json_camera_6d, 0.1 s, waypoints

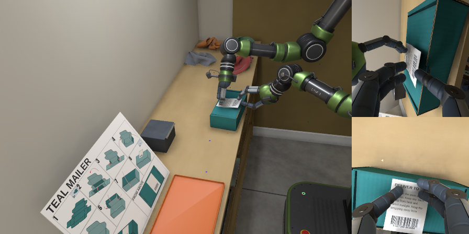R 206 -82 1346, -6 76 64, 12 -63 77, 24, tips 0 -21 145, 12 20 147, -12 20 146. L 294 -76 1307, -81 16 56, 44 81 39, 13, tips 0 16 145, 12 -15 147, -12 -14 147. Base. Camera 1674, -10 -81 -58
{"right": {"position": [0.206, -0.082, 1.346], "rotation": [-0.991, -0.126, 0.053, 0.122, -0.632, 0.765], "gripper": 0.024, "thumb": [0.000, -0.021, 0.145], "index": [0.012, 0.020, 0.147], "middle": [-0.012, 0.020, 0.146]}, "left": {"position": [0.294, -0.076, 1.307], "rotation": [0.391, -0.564, 0.728, 0.435, 0.810, 0.394], "gripper": 0.013, "thumb": [0.000, 0.016, 0.145], "index": [0.012, -0.015, 0.147], "middle": [-0.012, -0.014, 0.147]}, "base": [0.000, 0.000, 0.000]}

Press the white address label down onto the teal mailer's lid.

{"right": {"position": [0.207, -0.078, 1.349], "rotation": [-0.991, -0.122, 0.056, 0.121, -0.641, 0.758], "gripper": 0.032, "thumb": [0.000, -0.029, 0.148], "index": [0.012, 0.019, 0.146], "middle": [-0.012, 0.020, 0.146]}, "left": {"position": [0.296, -0.076, 1.307], "rotation": [0.391, -0.564, 0.728, 0.436, 0.809, 0.393], "gripper": 0.014, "thumb": [0.000, 0.015, 0.145], "index": [0.012, -0.015, 0.147], "middle": [-0.012, -0.015, 0.147]}, "base": [0.000, 0.000, 0.001]}
